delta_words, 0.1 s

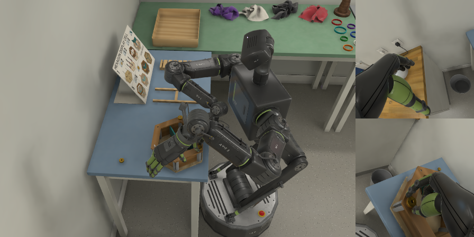R 63 1241 928, 1 100 0, -91 0 -41, 3, tips 1 33 125, 30 57 125, 7 45 69, -10 42 62, -22 41 56. L -64 920 618, 1 100 0, 97 -1 26, 96, tips 15 12 123, 21 -106 124, 4 -106 125, -13 -107 122, -28 -104 102. Base. Camera 2207, -2 75 67, 100 3 0

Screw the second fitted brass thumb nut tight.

R right 0 tipaway 0 close 3t515510499i493487496m500500500r500500499l500500500 L right 0 B500500500
